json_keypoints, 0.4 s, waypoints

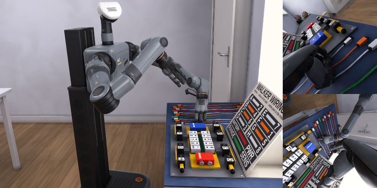R 454 -145 291, 69 -24 -68, 0 94 -33, 96, tips 17 -13 122, 29 106 123, 6 107 125, -18 107 121. L 538 63 -1, 1 0 -100, -5 100 0, 3, tips 17 -32 107, 25 -60 109, 6 -44 75, -13 -40 67. Base. Camera 609 -1358 623, -26 92 -30, 97 26 -5
{"right": {"points": [371.1, -116.6, 373.3, 454.0, -200.0, 310.6, 454.2, -90.5, 272.4], "thumb": [16.9, -12.8, 121.9], "index": [29.1, 106.0, 123.5], "middle": [5.6, 107.1, 124.6], "ring": [-18.0, 106.9, 121.1]}, "left": {"points": [537.4, 63.7, 119.4, 537.6, 75.0, -0.6, 538.8, 51.8, -0.5], "thumb": [17.1, -32.4, 107.4], "index": [25.2, -60.4, 108.5], "middle": [5.6, -43.7, 75.1], "ring": [-13.1, -40.0, 66.8]}, "base": [0.0, 0.0, 0.000]}

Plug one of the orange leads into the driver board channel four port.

{"right": {"points": [371.6, -116.6, 373.2, 454.4, -200.0, 310.5, 454.6, -90.5, 272.3], "thumb": [16.8, -12.7, 121.9], "index": [29.1, 105.9, 123.5], "middle": [5.6, 107.0, 124.6], "ring": [-18.0, 106.8, 121.1]}, "left": {"points": [537.7, 63.5, 118.9, 537.9, 73.3, -1.2, 538.9, 53.3, -1.1], "thumb": [17.1, -35.8, 107.6], "index": [24.7, -56.4, 109.3], "middle": [5.6, -43.8, 75.2], "ring": [-13.1, -40.1, 67.1]}}
